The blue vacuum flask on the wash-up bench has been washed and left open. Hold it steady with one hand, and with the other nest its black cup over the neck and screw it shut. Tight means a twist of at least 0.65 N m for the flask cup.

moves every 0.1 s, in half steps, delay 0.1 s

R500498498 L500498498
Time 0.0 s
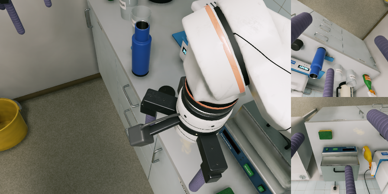C556 R522604291500600500407500536116e585546216 L429604380500600500407500536116e424526282

R499502504500502500500 L502504500499498496500
R499510513500504500500 L509514502498496492500
R500518527500504500500 L516526508497492486500
R504526542500504500500 L526538512495486479500
R505536554500506500500 L531550515491484473500
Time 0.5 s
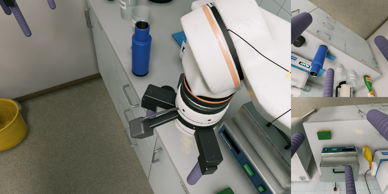C556 R522607295500600500408500538116e585546219 L432609382508600498405508531116e422527285

R503542563502506500497 L533554517490482469500
R504544567502506500500 L535554518492482469500
R506544566502506500496 L535552518492482469500
R507546568502504500500 L537552518492482469500
R507546568502504500500 L537550518492482469500
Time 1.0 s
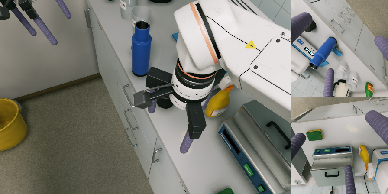C556 R524621316500600499410500544112e581550236 L443626388539592493409540511116e410534299

R507546568502506500500 L535550518492482469500e470536545
R507544568502506500500 L535552518492482469500e470540546
R507544568502506501500 L535552518492482469500e466544545
R507546568502506501497 L538550520492482469500e464550546
R509546568502504500500 L536548520492480469500e464554546
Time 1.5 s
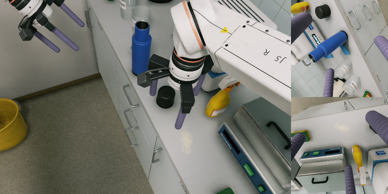C556 R526634336500600499413500549112e575556252 L453641394565576495424565492116e401545310

R508544568502504500496 L536548520492480469500e465556544
R507544568502506500500 L536548520492482469500e466562545
R506544566502506500500 L536548520494482468500e467568543
R507546568502506500500 L534548520494482468500e469574543
R508546568 L534548520492482469500e473578540
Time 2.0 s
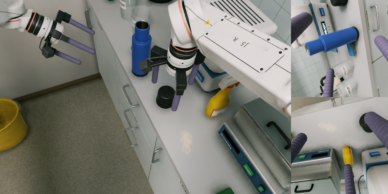C556 R528648356500600499415501553108e567566267 L463655400585553503449582475116e391561321

R508544568502504500500 L534548520492480469500e477582539
R509544568502506501497 L534548520492480469500
R508544566502506501500 L534546520492482469500
R508544564502506500500 L534546520492482469500
R507548560502506500500 L538544521492482469500
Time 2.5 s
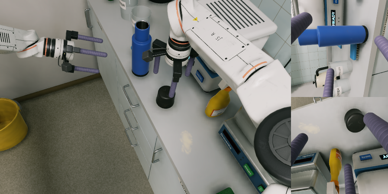C556 R530661375500600499418500557105e554581281 L472669407595528516480590461116e385583330

R507556552504504499500 L547544523492482469500
R506562540504504499500 L558542525493482471500
R504560524502506500500 L564538525493482473500
R502550510 L559530521496484476500
R502534501502504500500 L546520511498490482500
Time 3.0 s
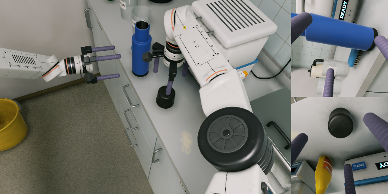C556 R531677386500600499421500561105e542597288 L487681415595504530511588453116e391608334

R501518498 L530508505498494490500e534540504
Le523514503
R501498494
hold
hold
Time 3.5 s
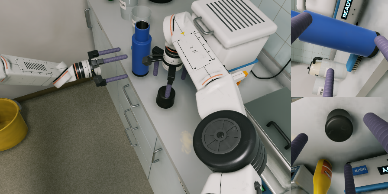C556 R531680386500600500422500562105e542599289 L490682416595500532516587453116e394612334

hold
hold
R502496491 L503496495
R501496489 L505494495
R502496491
hold
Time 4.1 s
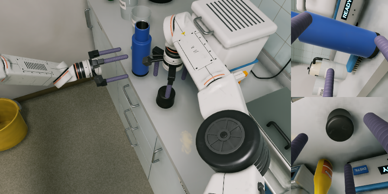C556 R531679385500600500422500562105e543598288 L491682416595500532516587453116e394612335

hold
hold
R501514496500500500497 L513498501
R503530495500500500494 L526500506
R503546495 L542500512
R503556495500500500497 L552498518
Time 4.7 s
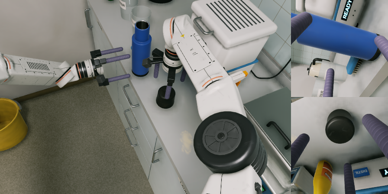C556 R531684386500600500422500562099e542602289 L494683417595500532516587452116e399614335

R501560496 L556498517
R501558496 L553496516
R501556494 L553496516
R501552494502500500497 L551496514
R501540494 L542496510
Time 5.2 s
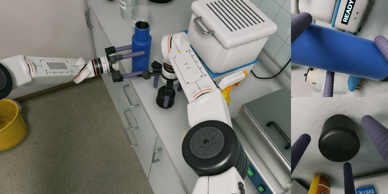C556 R531701386500600499422500562093e538614290 L510683423595500532516587452116e413622334

R501528494 L531496507
R501514494 L516496500
hold
R500496492
R500496492500500500467 L499496496502500500473
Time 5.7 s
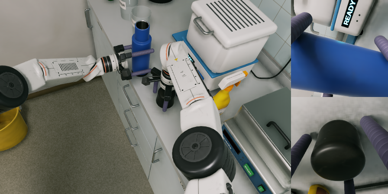C556 R531707386500600500422500562093e535618290 L515682425595500532516587452116e417624333

hold
L501498496500500500500
hold
R500496490
hold
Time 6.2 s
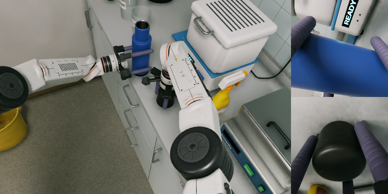C556 R531707386500600500422500562071e535618290 L515682425595500532516587453103e417624333

hold
hold
hold
hold
R501496489 L499498494
L497498495
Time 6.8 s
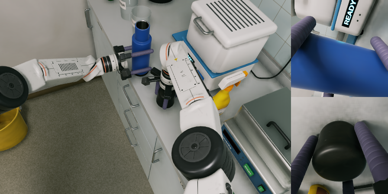C556 R531707386500600500422501562071e536618290 L515682425595500532516587453103e417624333

R500496490
L499498494
hold
R500492492
R500480492
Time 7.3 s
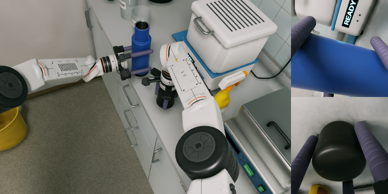C556 R531707385500600500422500562071e537617290 L515682425595500532516587453103e416624333

R501460494
R501434494
R502414493
R501400494
R500394492 L499496496
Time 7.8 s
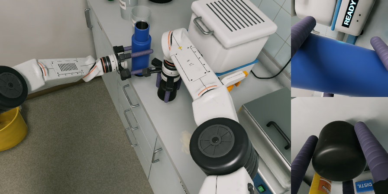C556 R531688386500600500422500562071e543603289 L515682425595500532516587453103e416624333

R500390492 L501480494
R502392493 L503466487
R501398494 L516462465
R500402492 L528472438e489454505
R500402492 L538482419e491462504
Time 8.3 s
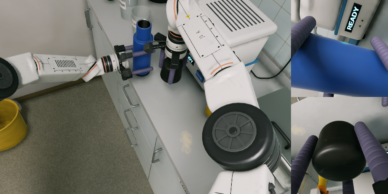C556 R531659385500600500422500562071e543588287 L518677418594500533516587453103e412614335

R502396493 L546490404e492472502
R504394491 L549496399e496480501
R504396484 L549494399e502486501
R507426471 L541496414e506494501
R513462460 L530494437
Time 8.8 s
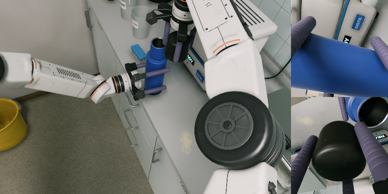C556 R532633383501600500422500562071e540576284 L530676392594500533516587453103e409607335

R517488453 L523498451
R517490453 L524496455
R513490460 L524496449
R506492476 L532496430
R502502485 L536500421
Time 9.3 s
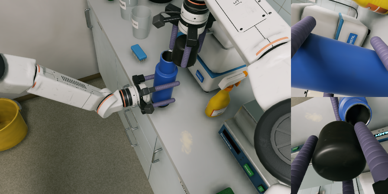C556 R536630374500600500422500562071e552568276 L536676380595500533516587453103e410607335

R505524480 L528514439
R510538473 L515524468
R506538482 L505526486
R500528492 L501518496e516514498
R497514497
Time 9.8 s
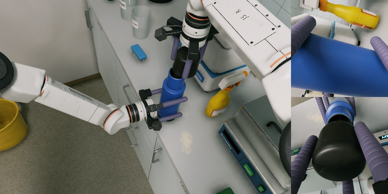C556 R537639370500600500422500562071e559569273 L542682369595500532516587453103e414611335

R499502496 L498498499
hold
hold
hold
hold
R498500500
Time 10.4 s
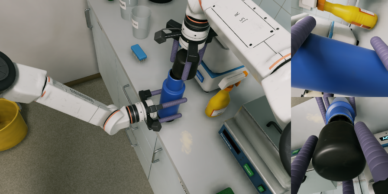C556 R537639370500600500422500562071e559570273 L542682369595500532516587453103e414611335

R499500502
hold
hold
R488500495
R478504495
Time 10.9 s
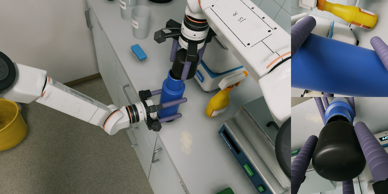C556 R536640370500600500422500562071e559570274 L542682369595500532516587453103e414611335

R476506494
R478506495
R486506495
R495508497e493504504
R501508498502500501500e496506507
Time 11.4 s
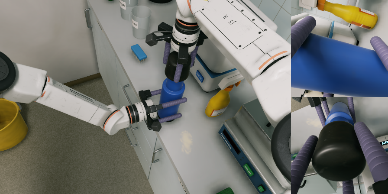C556 R532643370500600500422500562071e558570275 L542682369595500532516587453103e414611335

R501508498
R501510496
R499510496
hold
hold
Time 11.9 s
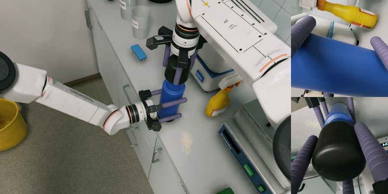C556 R532645370500600501422499562071e559571274 L542682369595500532516587453103e414611335

hold
hold
Re502522510
Re509530510
Re509532510
Re507532511
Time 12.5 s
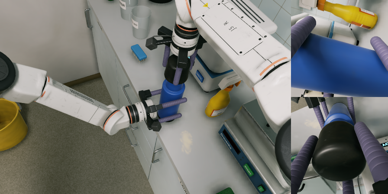C556 R532645370500600501422499562071e561575275 L542682369595500532516587453103e414611335

R499500496e505532511
R499508496e501526512
R499520496e500520508
R499532496e499522511
R500542498e500530510
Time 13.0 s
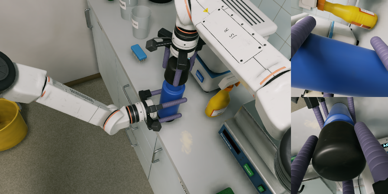C556 R532649370500600500422500562071e564581276 L542682369595500532516587453103e414611335

R500538498
R499526496
R499512496500518500500
R497502497500544500500
R499500496500564500500
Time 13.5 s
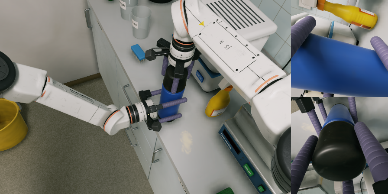C556 R532656370500600501429500570071e564584276 L542682369595500532516586452103e414611335

R500502498500574502500
R500502498500580502500
R499502496500582500500
R497500497500580500500
R499502496500580502500
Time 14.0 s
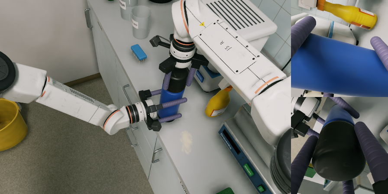C556 R532656370500600501493499600071e565585276 L542682369595500532516586452103e414611335

R499502496500580502500
R499502496500580502500
R498502499498580500500
R498502499498582500500
R497502497500582502500
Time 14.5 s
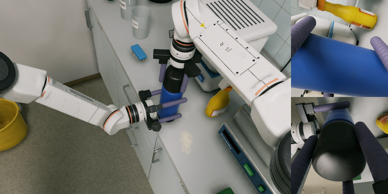C556 R532656370500600500565500576071e565587277 L542682369595500532516586452103e414611335

R499502496500580502500
R499502496500580502500
R497502497500580502500
R497502497500580500500
R498502499500580502500
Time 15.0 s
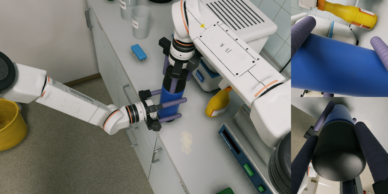C556 R532657370500600501600499509071e566588277 L542682369595500532516586452103e414611335

R500502498500580502500
R500502498500580502500e498520507
R497502497500582502500e500538510
R497502497500582502500e504558509
R498502499500584502500e500568510
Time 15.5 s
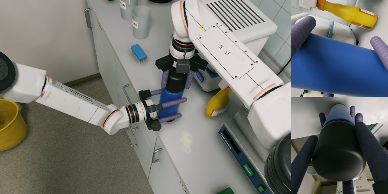C556 R532657370501600500577500436071e567595277 L541682369595500532516586452103e414611335

R500502498500590502500e493574514
R498500499500594502500e491576513
R498500499500592502500e484574510 Le508504498
R500500498500588502500e482560509
R499502496500588502500
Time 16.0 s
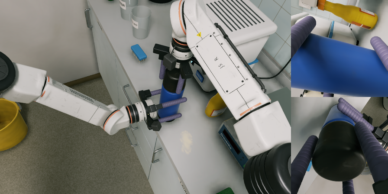C556 R532657370501600500502500400071e566613279 L542682369595500532516586452103e414611335

R500500498500588502500
R498500499500590502500e483530506
R498500499500590500500
R498500499500590500500
R500500498500592502500
